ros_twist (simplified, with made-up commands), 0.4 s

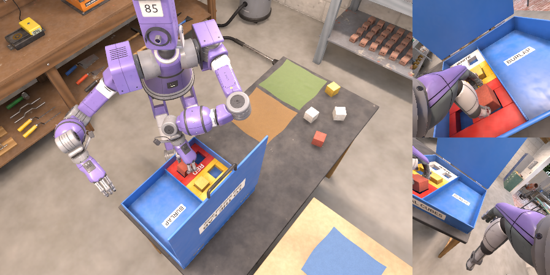R 431 -390 179, 0 0 -100, 91 42 0, 96, tips 15 -12 123, 21 106 124, 4 106 125, -13 107 122. L 419 -58 72, -4 -13 -99, -87 -48 9, 44, tips 16 -16 124, 24 -75 125, 7 -75 125, -10 -43 56. Base. Camera 1097 -105 1300, -54 12 -83, 31 95 -6

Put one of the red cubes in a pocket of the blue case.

right_twist: {linear: {x: 0.000, y: 0.000, z: 0.000}, angular: {x: 0.00, y: 0.00, z: 0.00}}
right_gripper: {position: 0.096}
right_thumb: {thumb_x: 0.000, thumb_y: 0.000, thumb_z: 0.000}
right_index: {index_x: 0.000, index_y: 0.000, index_z: 0.000}
right_middle: {middle_x: 0.000, middle_y: 0.000, middle_z: 0.000}
right_ring: {ring_x: 0.000, ring_y: 0.000, ring_z: 0.000}
left_twist: {linear: {x: -0.001, y: -0.004, z: -0.035}, angular: {x: 0.12, y: -0.05, z: -0.01}}
left_gripper: {position: 0.029}
left_thumb: {thumb_x: 0.000, thumb_y: 0.000, thumb_z: 0.000}
left_index: {index_x: 0.000, index_y: 0.000, index_z: 0.000}
left_middle: {middle_x: 0.000, middle_y: 0.000, middle_z: 0.000}
left_ring: {ring_x: 0.000, ring_y: 0.000, ring_z: 0.000}
cmd_vel: {linear: {x: 0.000, y: 0.000}, angular: {z: 0.000}}
